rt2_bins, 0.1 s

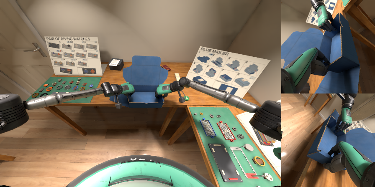R 514 -132 913, 22 7 -97, 9 99 9, 9, tips 13 27 125, 17 52 121, 6 49 64, -11 44 55, -22 42 51. L 532 77 931, 42 -1 -91, -40 89 -19, 0, tips 15 -42 123, 16 -53 125, 6 -45 63, -10 -43 56, -22 -42 51. Base. Head 0 48. Camera 78 4 1450, 66 0 -75, 0 -100 0

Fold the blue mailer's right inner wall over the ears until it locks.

0 128 129 128 124 128 128 255 128 129 127 129 126 127 128 128 128 128 128 128 128 128 128 128 128 128 128 128 128 255 128 128 128 128 128 128 128 128 128 128 128 128 128 128 128 128 128 128 128 128
